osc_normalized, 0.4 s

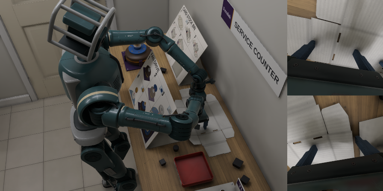R 472 -149 878, 1 -1 -100, -100 -2 -1, 110. L 542 13 875, 0 0 -100, 4 -100 0, 110. Base. Camera 104 -1014 2153, 10 67 -74, 98 -20 -5

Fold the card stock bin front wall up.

[0.089, 0.002, 0.083, -0.002, -0.026, -0.001, -1.00, 0.000, 0.000, 0.000, 0.000, 0.000, 0.000, -1.00, 0.000, 0.000, 0.000]
